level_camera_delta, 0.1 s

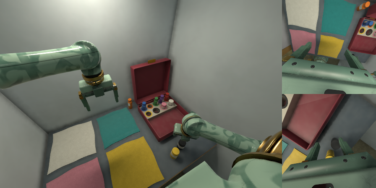R 228 585 306, 6 96 28, 97 1 -26, 63. L -165 342 325, 0 100 0, 90 0 43, 110. Camera 697, 0 66 75, 100 0 0

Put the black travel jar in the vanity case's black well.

R510512486500500500500 L500500500
